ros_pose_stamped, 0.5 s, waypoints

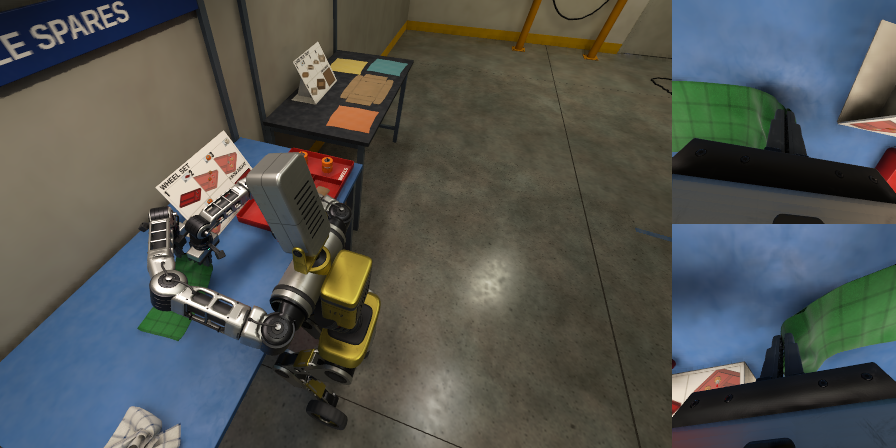R 461 32 77, 19 1 -98, -3 100 0, 4. L 572 46 91, 13 0 -99, 2 -100 1, 2. Base. Camera -219 475 1005, 25 -63 -74, -93 -37 0
right_pose: {position: {x: 0.4606, y: 0.0320, z: 0.0766}, orientation: {x: -0.013, y: 0.995, z: 0.002, w: 0.095}}
right_gripper: {position: 0.0045}
left_pose: {position: {x: 0.5715, y: 0.0456, z: 0.0911}, orientation: {x: 0.998, y: 0.011, z: 0.067, w: 0.003}}
left_gripper: {position: 0.0022}
base: {forward: 0.0000, left: 0.0000, turn_left: 0.000}

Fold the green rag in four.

right_pose: {position: {x: 0.4511, y: 0.0415, z: 0.1199}, orientation: {x: -0.013, y: 0.991, z: 0.004, w: 0.134}}
right_gripper: {position: 0.0059}
left_pose: {position: {x: 0.5658, y: 0.0532, z: 0.1219}, orientation: {x: 0.996, y: 0.011, z: 0.086, w: 0.000}}
left_gripper: {position: 0.0000}
base: {forward: -0.0002, left: 0.0000, turn_left: 0.000}
